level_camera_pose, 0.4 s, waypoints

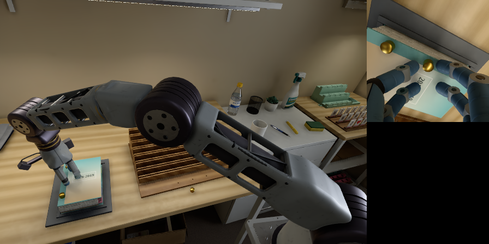R -325 583 456, 10 99 9, -73 1 68, 22, tips 18 -19 147, 18 19 147, -18 19 147, -18 -19 147. Base. Camera 1458, 6 58 81, 100 -10 0
R419646364510599509427501568022t500500500i500500500m500500500r500500500 B500500500

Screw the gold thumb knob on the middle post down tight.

R415646365499599512401501483023t500500501
